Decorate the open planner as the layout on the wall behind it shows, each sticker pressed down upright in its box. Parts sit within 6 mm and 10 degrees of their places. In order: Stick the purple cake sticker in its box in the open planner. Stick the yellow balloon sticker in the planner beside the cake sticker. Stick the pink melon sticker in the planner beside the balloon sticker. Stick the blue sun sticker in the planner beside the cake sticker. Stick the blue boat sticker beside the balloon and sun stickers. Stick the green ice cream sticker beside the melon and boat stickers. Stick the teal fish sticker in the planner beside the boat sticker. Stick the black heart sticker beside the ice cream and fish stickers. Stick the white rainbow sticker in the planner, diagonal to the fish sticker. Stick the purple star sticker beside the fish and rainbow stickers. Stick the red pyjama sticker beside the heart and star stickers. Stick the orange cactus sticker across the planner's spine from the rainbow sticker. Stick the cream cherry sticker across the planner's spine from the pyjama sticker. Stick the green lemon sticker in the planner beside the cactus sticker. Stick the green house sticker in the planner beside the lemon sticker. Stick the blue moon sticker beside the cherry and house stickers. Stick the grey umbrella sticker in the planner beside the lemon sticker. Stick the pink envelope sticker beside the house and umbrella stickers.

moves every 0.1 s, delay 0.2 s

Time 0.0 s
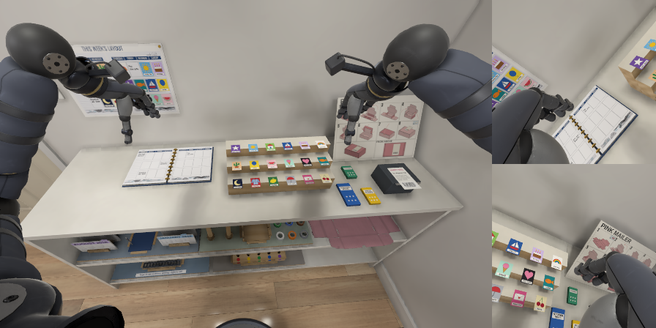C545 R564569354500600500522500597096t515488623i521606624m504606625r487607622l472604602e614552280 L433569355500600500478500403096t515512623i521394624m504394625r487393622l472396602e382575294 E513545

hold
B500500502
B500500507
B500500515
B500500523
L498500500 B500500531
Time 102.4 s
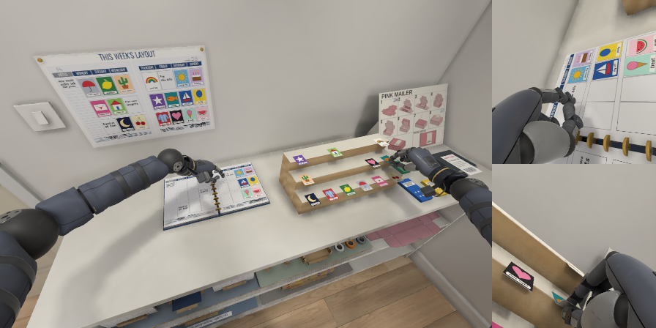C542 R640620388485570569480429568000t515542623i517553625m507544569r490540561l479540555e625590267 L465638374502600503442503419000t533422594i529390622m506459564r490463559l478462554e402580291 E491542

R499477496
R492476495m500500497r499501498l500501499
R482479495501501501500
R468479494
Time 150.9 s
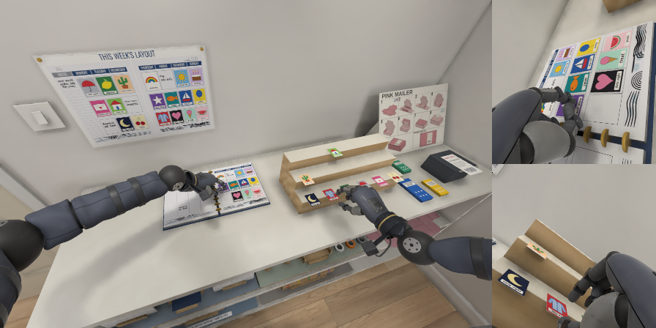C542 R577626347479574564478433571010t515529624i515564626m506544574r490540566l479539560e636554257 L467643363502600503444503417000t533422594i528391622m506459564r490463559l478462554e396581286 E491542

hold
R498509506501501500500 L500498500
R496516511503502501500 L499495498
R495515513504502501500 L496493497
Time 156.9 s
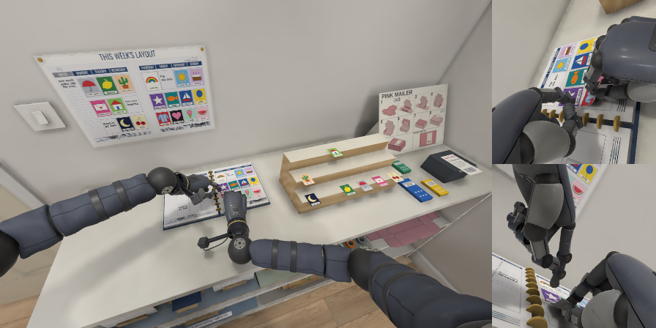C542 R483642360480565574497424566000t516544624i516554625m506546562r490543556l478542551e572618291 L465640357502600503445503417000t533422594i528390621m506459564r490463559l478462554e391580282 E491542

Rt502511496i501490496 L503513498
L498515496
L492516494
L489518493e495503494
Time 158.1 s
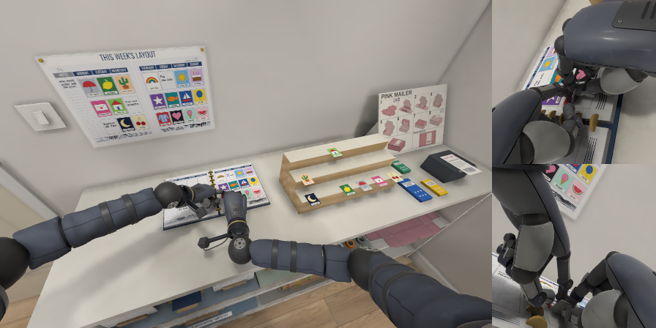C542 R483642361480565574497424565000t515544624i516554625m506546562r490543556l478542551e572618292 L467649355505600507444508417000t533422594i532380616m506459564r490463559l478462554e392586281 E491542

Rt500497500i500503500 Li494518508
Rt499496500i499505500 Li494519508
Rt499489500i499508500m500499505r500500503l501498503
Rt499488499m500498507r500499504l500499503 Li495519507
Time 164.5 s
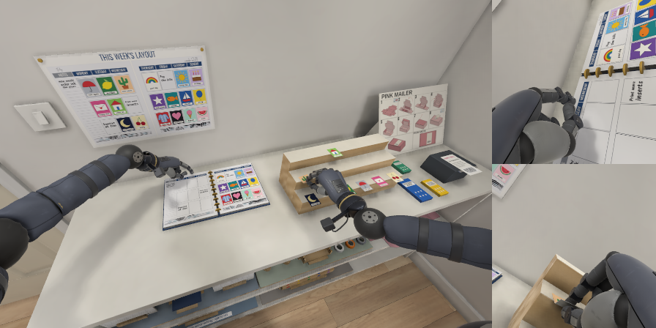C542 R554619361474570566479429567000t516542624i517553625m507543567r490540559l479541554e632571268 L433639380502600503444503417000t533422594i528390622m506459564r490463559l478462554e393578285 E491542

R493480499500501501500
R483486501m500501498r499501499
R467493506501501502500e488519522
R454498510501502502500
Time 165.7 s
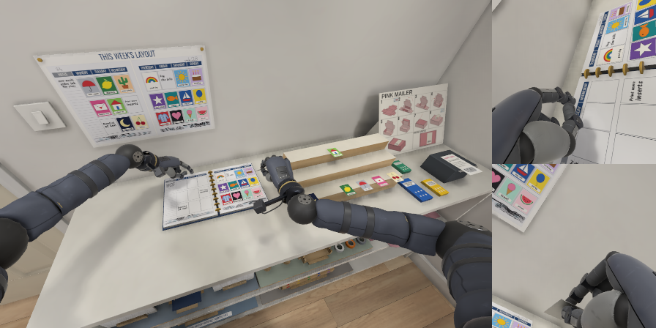C542 R512613369474568569487427567000t516542624i517553625m507545563r490542556l478542551e605594294 L433638380502600503444503417000t533422594i528390622m506459564r490463559l478462554e393578285 E491542

R447514514501502502500e446518515
R448515514e446515511
R449516513501501502500e445512508
R449517513501502502500e444509505
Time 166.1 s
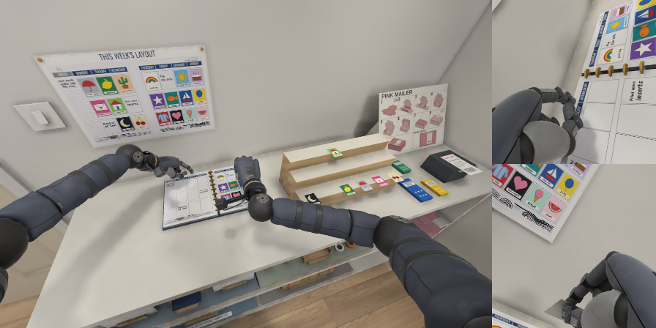C542 R489619376475567570491426567000t516542624i517553625m507545563r490542556l478542551e582603303 L433638380502600503444503417000t533422594i528390622m506459564r490463559l478462554e393578285 E491542

R450520514500502502500e442506502
R453522514500502502500e443503499
R464524511501502502500e452502496
R476524507501501502500e464502494
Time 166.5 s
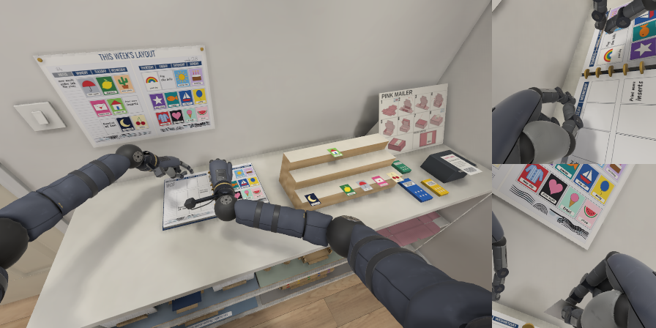C542 R467627382475565571494425566000t516542624i517553625m507545563r490542556l478542551e557607305 L433638380502600503444503417000t533422594i528390622m506459564r490463559l478462554e393578285 E491542

R489521503e479502494
R498516500
R502513498
R501511497
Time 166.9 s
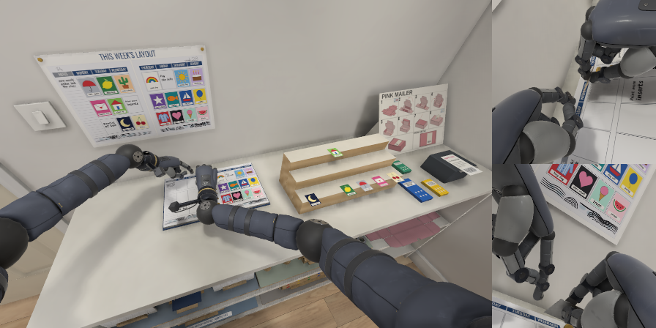C542 R455636385475564572497425566000t516542624i517553625m507545563r490542556l478542551e541608303 L433639380502600503444503417000t533422594i528390622m506459564r490463559l478462554e393578285 E491542

R501509497
R501507497500501500500
R501504498
hold
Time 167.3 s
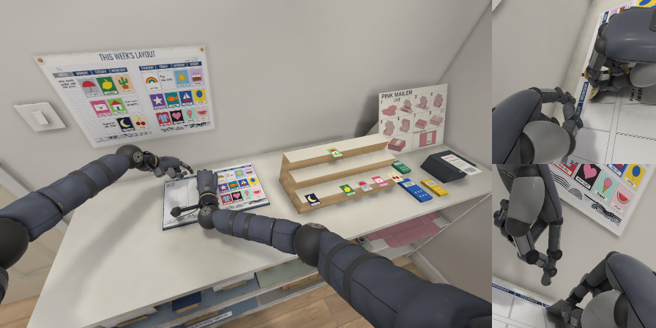C542 R455641384475564572497425566000t516542624i517553625m507545563r490542556l478542551e540610301 L433639380502600503444503417000t533422594i528390622m506459564r490463559l478462554e393578285 E491542

Rt502510497r500501500
hold
L501500500
R501500501 L506501501
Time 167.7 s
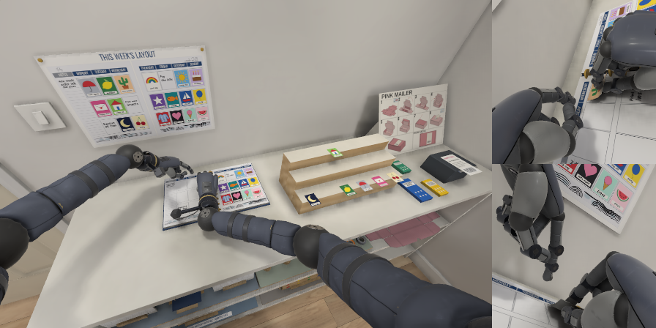C542 R456642384475564573498425566000t516542624i517553625m507545563r490542556l478542551e540610301 L433639380502600503444503417000t533422594i528390622m506459564r490463559l478462554e393578285 E491542

L512504501
R500500502 L518508501500499500500
L520510500
R500499500 L516511500
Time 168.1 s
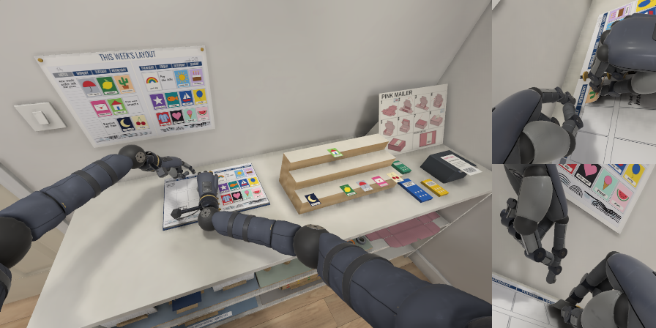C542 R456642384475564573498425566000t516542624i517553625m507545563r490543556l478542551e540610301 L435639380502600503444503417000t533422594i528390622m506459564r490463559l478462554e394578286 E491542

L511512500
L503513498e502503501
L498515496
L492516495
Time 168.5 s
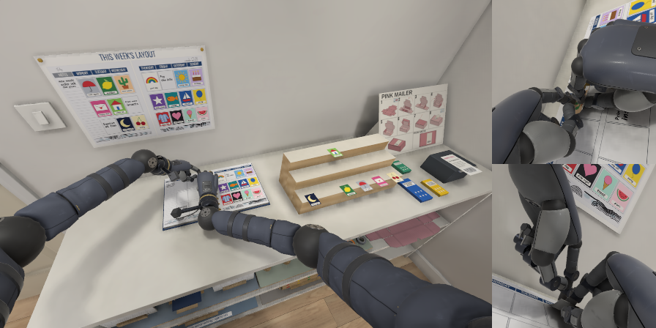C542 R456642384475564573498425566000t516542624i517553625m507545563r490543556l478542551e540610301 L442644380502600503445503417000t533422594i528390622m506459564r490463559l478462554e398581288 E491542

L490519493
L491517494
Li497507503
hold
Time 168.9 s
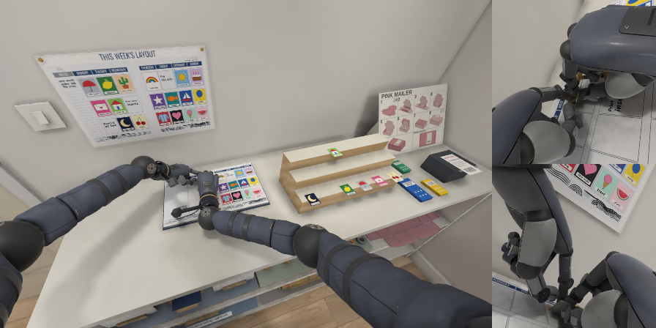C542 R456642385476564573498425566000t516542624i517553625m507545563r490543556l478542551e540610302 L440648379504600505445506417000t533422594i532383618m506459564r490463559l478462554e396582286 E491542

Li495511505
Li495512505
L496513498i495513506
L495514497i494515507
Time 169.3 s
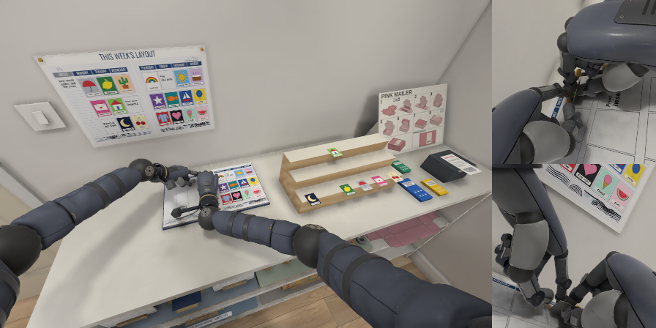C542 R456642384475564573498425566000t516542624i517553625m507545563r490543556l478542551e540610302 L440648379505600506444508417000t533422594i532380616m506459564r490463559l478462554e395583285 E491542

Li494517507
Li493518508
Li493519508
Li493521508
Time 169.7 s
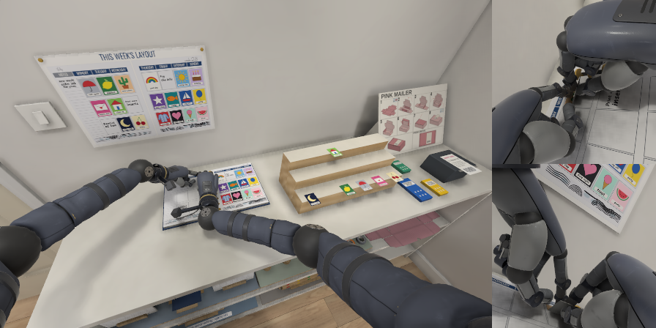C542 R456642385475564573498425566000t516542624i517553625m507545563r490543556l478542551e540610302 L440649379505600507444509417000t533422594i531380616m506459564r490463559l478462554e395584285 E491542

R499501501
Li494522508
R500501501 Li494524508
Li494525508
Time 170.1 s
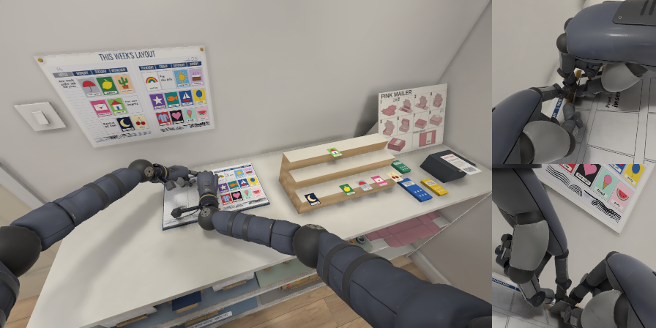C542 R456642385475564573498425566000t516542624i517553625m507545563r490543556l478542551e539610302 L440648379506600507444509418000t533422594i530381617m506459564r490463559l478462554e395584285 E491542

R499501501 Li494526508
Rt503511496i501491497 Li494527508
Li494528508
Li494528508
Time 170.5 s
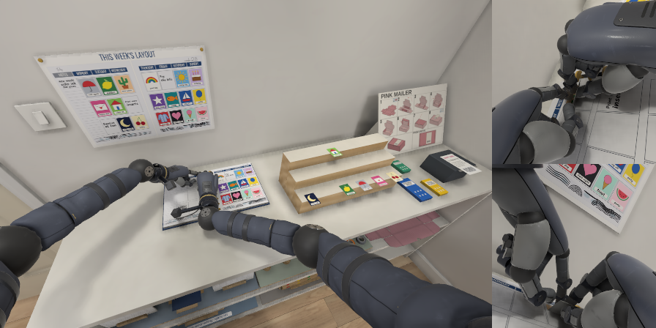C542 R455642385475564573498425566000t516542624i517553625m507545563r490543556l478542551e539610302 L440648379506600507444509418000t533422594i530383618m506459564r490463559l478462554e395584285 E491542

Rt502510496i501492497 Li494529508
Rt501504498i500497499 Li494530508
Rt500499500i500501500 Li494531508
Rt500497500i500503500 Li494532508
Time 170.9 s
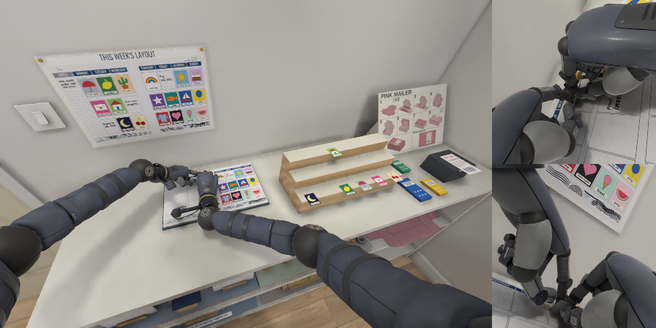C542 R455642385475564573498425566000t516542624i517553625m507545563r490543556l478542551e539610302 L440648379506600507444509417000t533422594i529384619m506459564r490463559l478462554e395584285 E491542

Rt500496500i500504500 Li494533507
Rt500496499i500505500 L492517496i494533507
R499502502t500491500i499510501m500500502r500499502l500499501 Li494533507
Rt499490500m500500504r500497504l501497503
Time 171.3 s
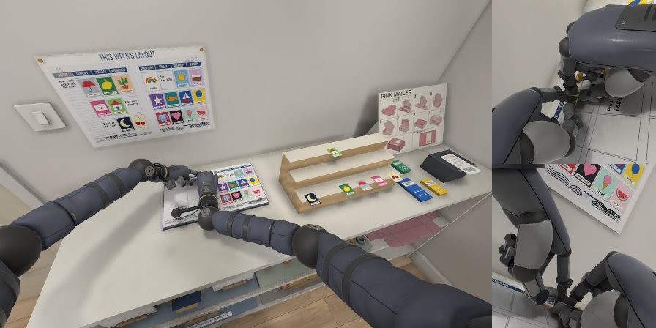C542 R455642385475564573498425566000t516538624i517555625m507545563r490543556l478542551e539610302 L440648379506600508444510417000t533422594i529386620m506459564r490463559l478462554e395583285 E491542

Rt498491500i498506500m500497506r500498506l500498505 Li494533506
Rt498491501m500499507r500500504
Rr500500503l500500502
R499501499t498491501m499501504r500500502l501500502 Li494533506
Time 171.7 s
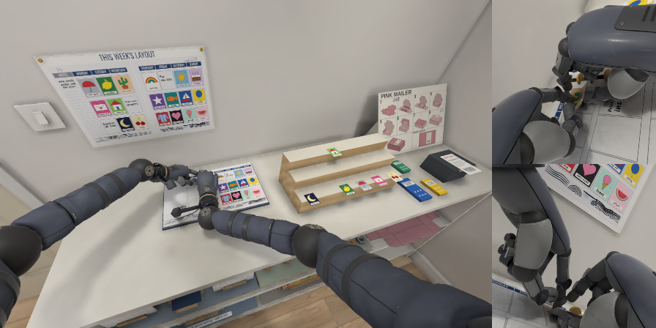C542 R455642385475564573498424565006t516532623i516564626m507544567r490540560l479539554e539610302 L440648380506599508444510417000t533422594i529388621m506459564r490463559l478462554e395583285 E491542

R500499498r500500502
R500499497t498492501m500500502r500500502l500500502 Li494533505
R500498495m500500502r500500502l500500502 Li494533505
R500498492t497495501 Li494533505
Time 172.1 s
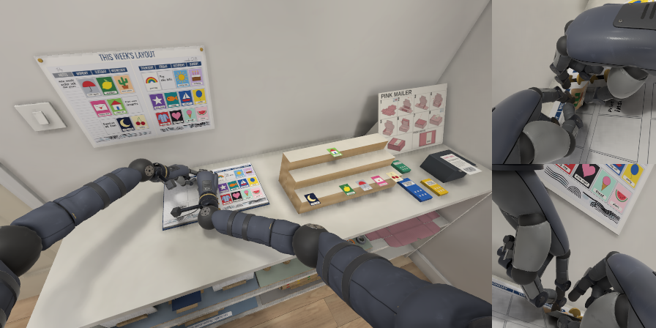C542 R456641385475564573498424565010t516529624i515565626m506543572r490541564l479539557e539610302 L441647379506599508444510418000t533422594i529388621m506459564r490463559l478462554e395583285 E491542

R502498489
R502498490t499500501r500499501
R502497491t501504500
R507493491499499499500t502506499 L496513498
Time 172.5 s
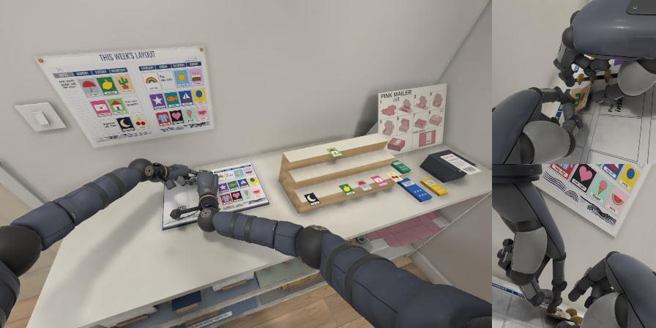C542 R456640382475564573498424566016t513523625i515565626m506543574r490541565l479539559e542611302 L440647380506599508445510417000t533422594i528390621m506459564r490463559l478462554e395584286 E491542

R515488489498499499500 L503502502
R527483488497499498500e538499503 L506494502i496529504
R539480488496499498500t500501500e548496504 L506492499i498521501
R547478489496499497500e553493502 L504493494497500503500i500509501
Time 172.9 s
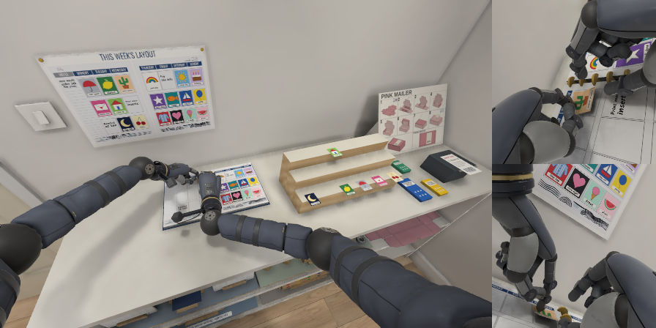C542 R461636376475565572497425566011t515528624i515565626m506543574r490540566l479539559e550613301 L441645380506600507445509417000t533422594i525403625m506459564r490463559l478462554e396582286 E491542

R550478489496499497500e553490499 L505497490i501500501
R551480489496499498500e553486497 L502507490i504480498
R552483491496499498500e552483494 L497516493i504477496
R552485493495500497500e551480492 L495516496i504479496
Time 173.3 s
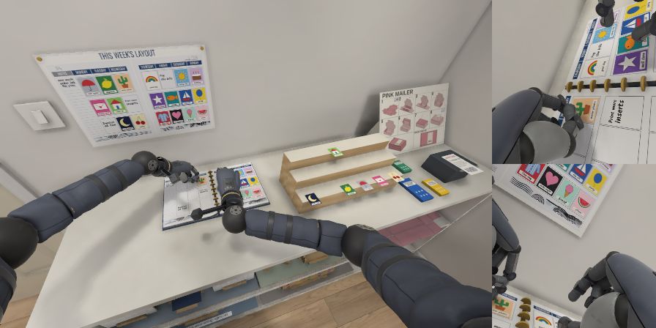C542 R479627370477570567493430571010t515529624i515565626m506543574r490540566l479539559e571610301 L444643377502600504445504417000t533423595i524417626m506459564r490463559l478462554e395579286 E491542

R552487495495500497500e549477490 L496514498i503487497
R552488497495499497500e549474487 L501506500i502491497
R553489497495499497500e548471484 L506496501i501494498
R554489496495499497500e547469480 L508492497i501495498
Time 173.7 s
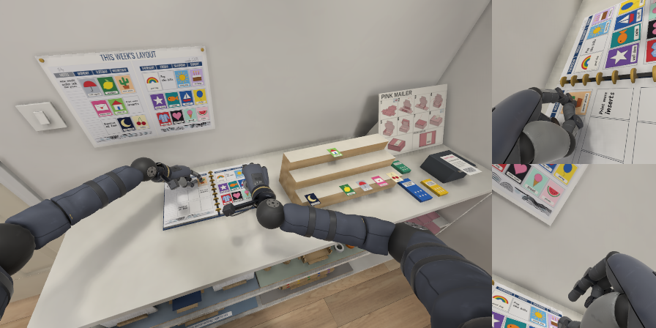C542 R502620367479575563490435575010t515529624i515565626m506543574r490540566l479539559e594602299 L442646376503600505445506417000t533422594i529392622m506459564r490463559l478462554e394582285 E491542

R553490496495499498500e544467477 L506493491i500499499
R553490496495499498500e540464474 L501501488i499502501
R553491496495500498500e537462471 L496512492i499503501
R553494497496500497500 L495515496
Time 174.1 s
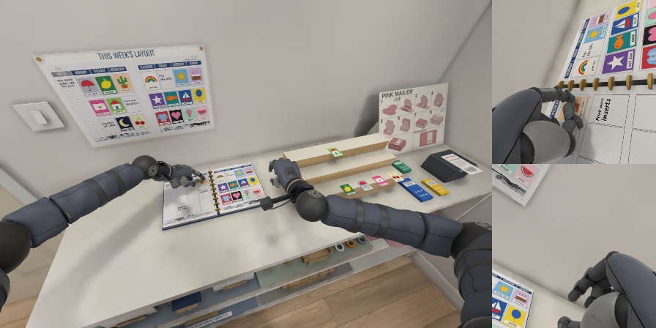C542 R525615364481580557486441579010t515529624i515565626m506543574r490540566l479539559e614588289 L445644374502600503445504417000t533422594i530387620m506459564r490463559l478462554e393580284 E491542

R554495499496499497500 L497509498i500502501
R555497499496499498500 L500502499
R555498500496499498500 L504494502
R554499500497499498500 L504488500i499506502
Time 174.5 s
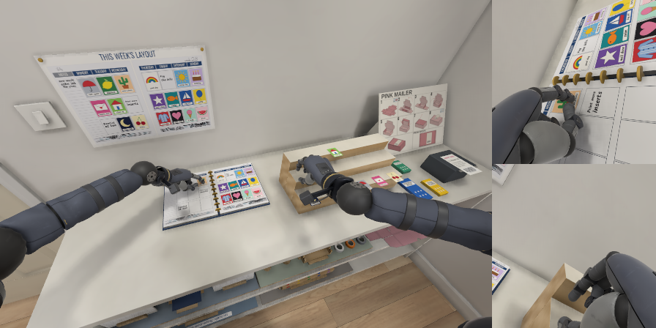C542 R548612363484584551483446583010t515529624i515565626m506543574r490540566l479539559e628572276 L444647372503600504445505417000t533422594i530386619m506459564r490463559l478462554e392581283 E491542

R554499500498499499500 L502485496
R555500499498500499500 L498484486i500501500
R555501500499500498500 L495484474i500499500
R554502501 L493488465e475489478
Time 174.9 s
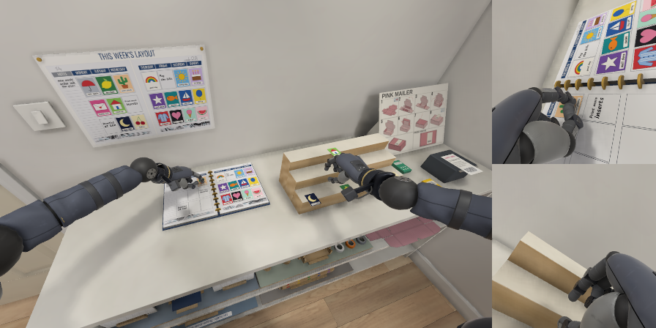C542 R572612362485587547481450585010t515529624i515565626m506543574r490540566l479539559e635558262 L445643371502600503445504417000t533422594i529392622m506459564r490463559l478462554e391579282 E491542

R554503501501499499500 L492494462i500499500
R545504501 L495499470
R530504501 L498501483
R520503501 L499501493
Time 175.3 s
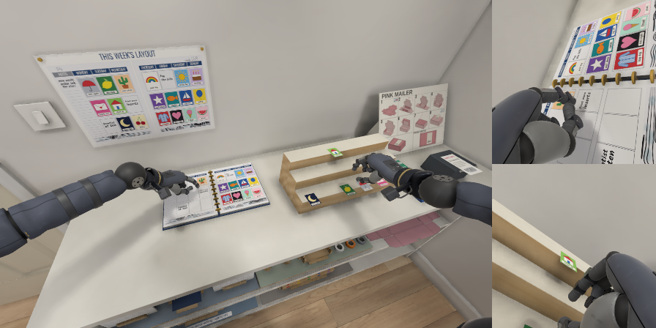C542 R596612363486587547479451585010t515529624i515565626m506543574r490540566l479539559e637550253 L442638358502600504445504417000t533422594i529390622m506459564r490463559l478462554e381575273 E491542

R517503501501499500500 L498501496
R517503501 L498501495
R518502501 L499500494
R520503500501500500500 L500500496
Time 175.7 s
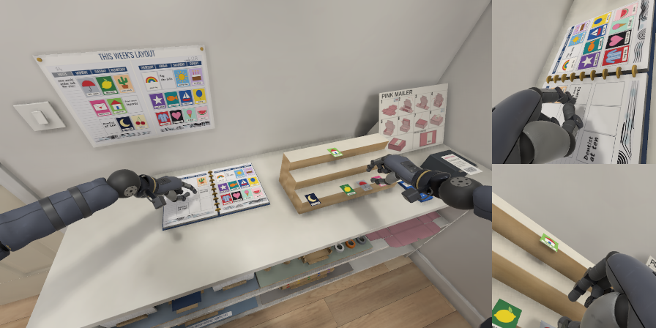C542 R607614363486587547478451584010t515529624i515565626m506543574r490540566l479539559e638553250 L441638352502600503445504417000t533422594i529390621m506459564r490463559l478462554e378575269 E491542

R524505501502500500500
R527506502502499500500
R529506503503499501500 L500500500
R531507502503500501500e499510502
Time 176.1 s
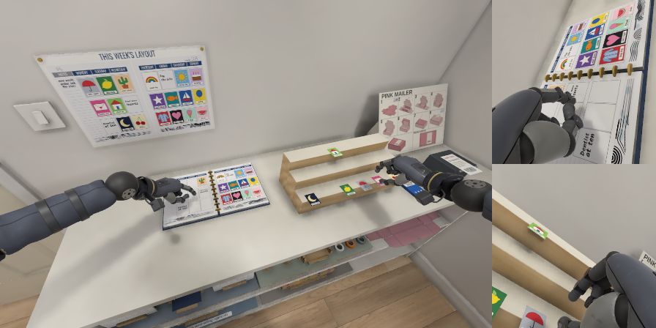C542 R616615364486586549478449583010t515529624i515565626m506543574r490540566l479539559e638559247 L441638351502600503445504417000t533422594i529390621m506459564r490463559l478462554e377575269 E491542

R531508503504499501500e499504507
R531509503504499501500e500493515
R531508504505499501500e499484522
R529510504505499501500
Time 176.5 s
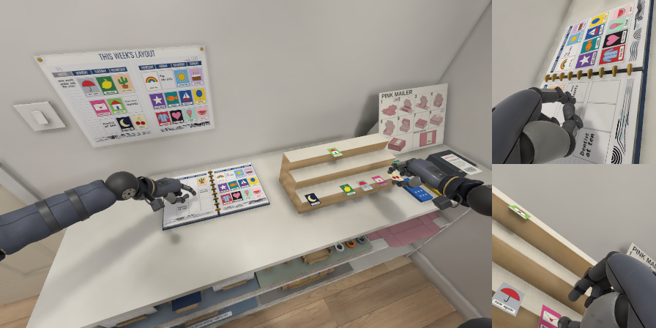C542 R628618365483584552478445581010t515529624i515565626m506543574r490540566l479539559e637563248 L441638351502600503445504417000t533422594i529390621m506459564r490463559l478462554e377575269 E491542

R528510505506500501500
R524511505507500501500
R517510506507499501500
R509508505505500501500
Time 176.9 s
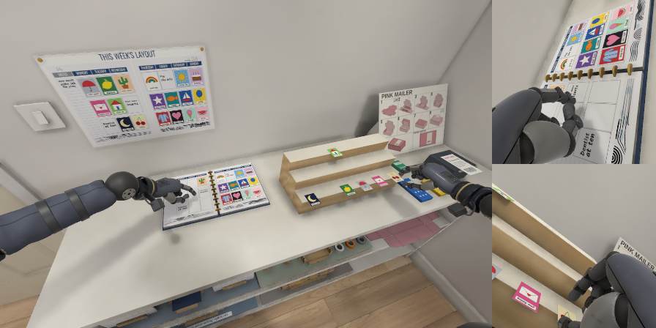C542 R641623367481579558477439576010t515529624i515565626m506543574r490540566l479539559e636557260 L441638351502600503445504417000t533422594i529390621m506459564r490463559l478462554e377575269 E491542

R503504503503500501500
hold
hold
hold
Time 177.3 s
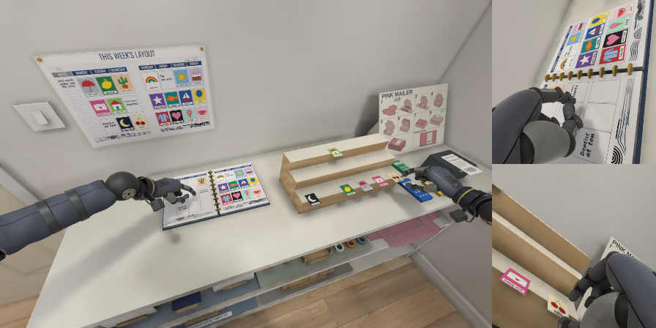C542 R646626369480574564478433571010t515529624i515565626m506543574r490540566l479539559e633557271 L441638351502600503445504417000t533422594i529390621m506459564r490463559l478462554e377575268 E491542

R498507505501501500500
R496514510502502500500e494512513
R495514513503502501500e493515514
R497509512503501501500t500504500i500497500e493513511
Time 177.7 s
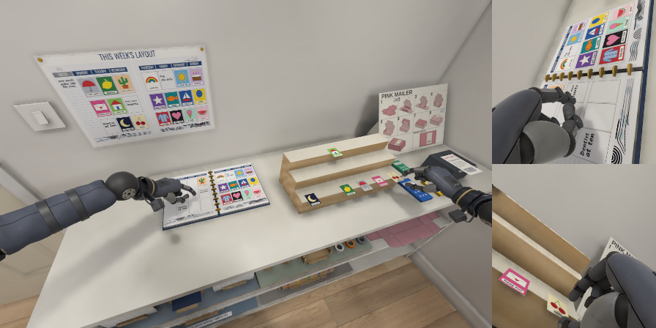C542 R646627370480573565478432570010t515529624i515565626m506543574r490540566l479539559e632558273 L441638351502600503445504417000t533422594i529390621m506459564r490463559l478462554e377575269 E491542

R497504509i500496500e495509508
R499502503t500504500i500496500e498504504
Rt500504500i501495500e500501499
R500500499t500504500i501495500
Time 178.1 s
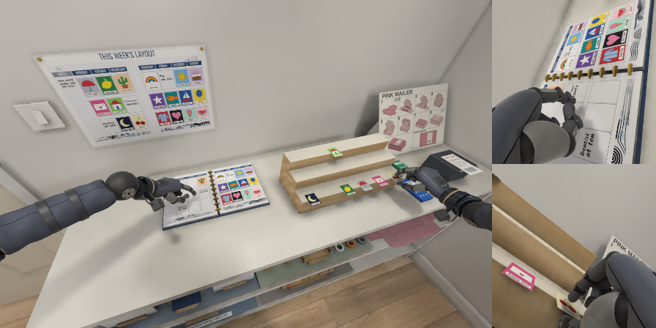C542 R644631374480571568480430568006t515532624i515563626m506543574r490540566l479539559e629563277 L441638351502600503445504417000t533422594i529390621m506459564r490463559l478462554e377575268 E491542

R501500498t500504500i501495500
R501499498t500504500i500495500
R501498497t500504500i500495500e503501493
R500498497t500504500i500499500e503500492
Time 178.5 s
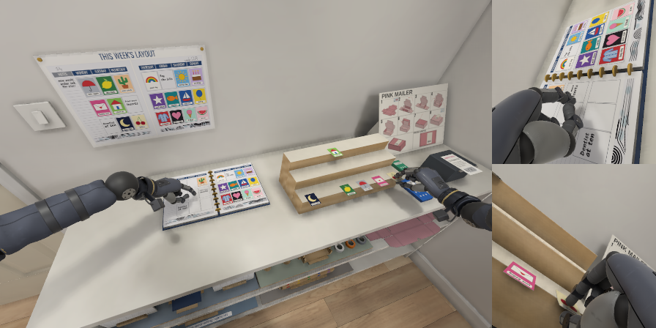C542 R644631374480571568480430568000t515536624i516558626m506543574r490540566l479539559e629563277 L441638351502600503445504417000t533422594i529390621m506459564r490463559l478462554e377575269 E491542

R500498498t500504500e502499494
R500497499t500502499i501494498e502500496
R500498500t501506498i502489497m500500498r500501498l500500498
Rt501510496i503485495m500500497r500500497l501500497
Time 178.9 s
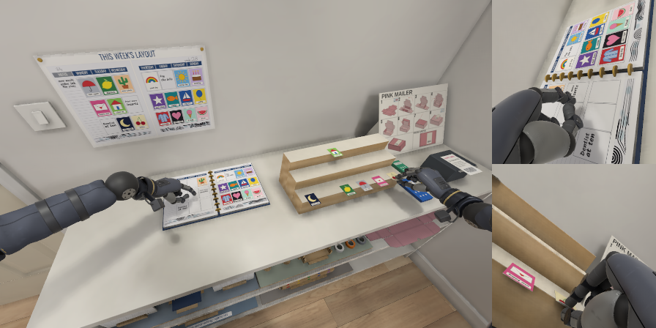C542 R644630374480571568480430568000t515541625i516556626m506543574r490540566l479539559e631564275 L441638351502600503445504417000t533422594i529390621m506459564r490463559l478462554e377575269 E491542

Rt501511496m500500497r500500497
Rm500500497r500500497l501501497
R500499500m500500497r500500497
R500495499i500489496m500500497r500500497l500500498
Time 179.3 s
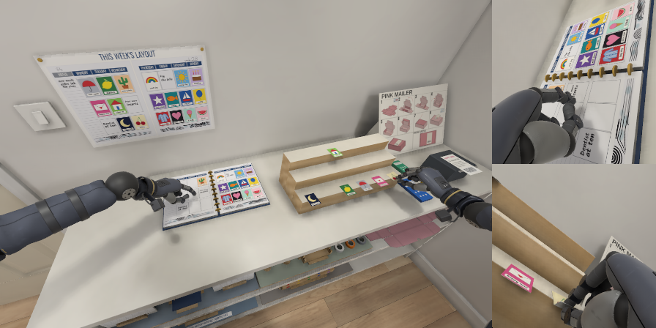C542 R645630373480571568480430568000t516541624i518552626m506543572r490540564l479539557e631564274 L441638351502600503445504417000t533422594i529390621m506459564r490463559l478462554e377575269 E491542

R500490499m500500497r500500497l500500498
R501482498m500500497l500500498
R500477497t502511496m500500497r500501497l500501498
R492477495500501501500
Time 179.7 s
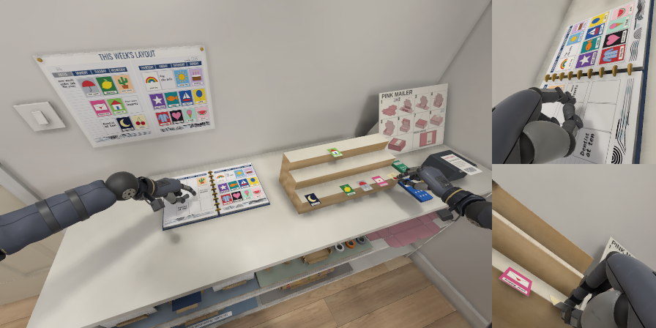C542 R644628373480571568480430568000t515541624i517552626m506543568r491540560l479540554e632562273 L441638351502600503445504417000t533422594i529390621m506459564r490463559l478462554e377575268 E491542

R482480494m500501497l500501499
R468480492501501501500r499501499l500501499
R456481491501501501500
R449483491501501501500
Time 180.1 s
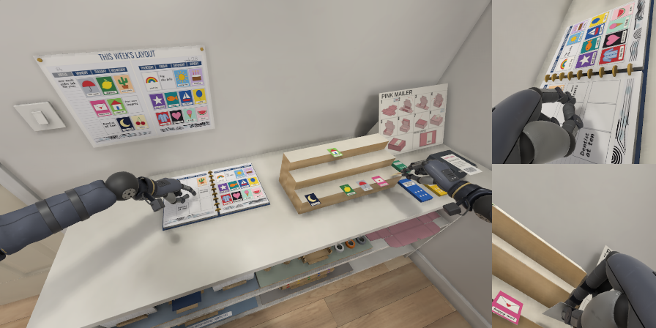C542 R641619372480571568481430568000t515541624i517552626m506544565r491541557l479541552e635558263 L441638351502600503445504417000t533422594i529390621m506459564r490463559l478462554e377575269 E491542

R447486492m500501499r500501499
R446489493500500502500
R445491493500500502500
R445493493501501501500
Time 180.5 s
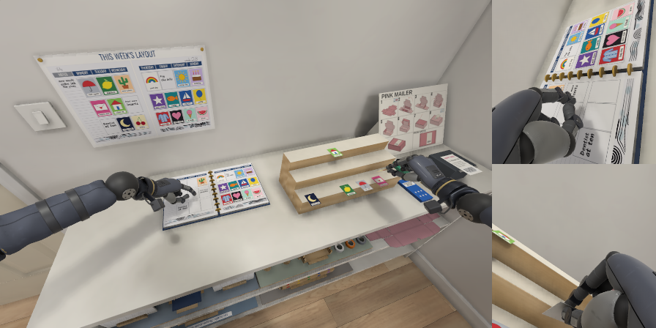C542 R621611368481570569483428568000t515541624i517552626m506545563r490542557l478541551e637556252 L441638351502600503445504417000t533422594i529390621m506459564r490463559l478462554e377575269 E491542

R445494494501501501500
R445496495
R446497495500501501500
R446498495
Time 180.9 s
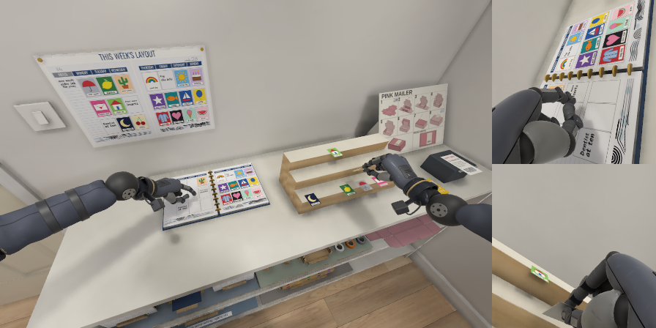C542 R597608365480569570486427567000t515541624i517552626m506545562r490542556l478541551e637556251 L441638351502600503445504417000t533422594i529390621m506459564r490463559l478462554e377575269 E491542

R446500495
R446501495501501501500
R446502495
R446503496e483506546
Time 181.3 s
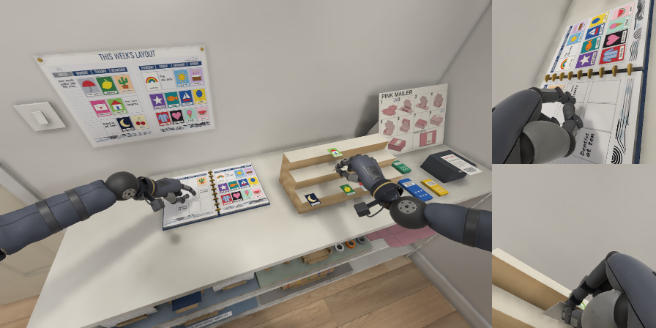C542 R573607363480569570487427567000t515541624i517552626m506545562r490542556l478541551e636557261 L441638351502600503445504417000t533422594i529390621m506459564r490463559l478462554e377575269 E491542

R445504496500501501500e478505551
R445505497
R446507497500501501500
R446508496501501501500
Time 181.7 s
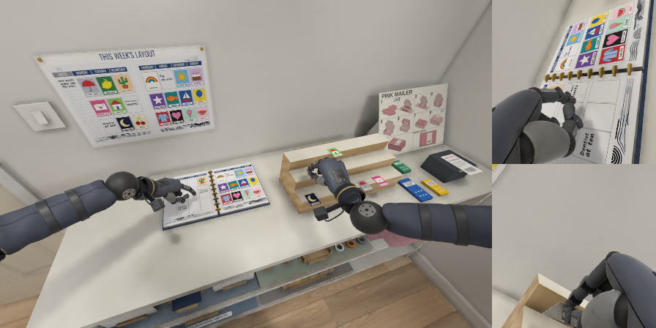C542 R550608361480568571489427567000t515541624i517552626m506545562r490542556l478541551e628559280 L441638351502600503445504417000t533422594i529390621m506459564r490463559l478462554e377575269 E491542

R446508496e455517546
R446509497500501501500e452517542
R446510498500501501500e449520536
R446512497501501501500e448522530
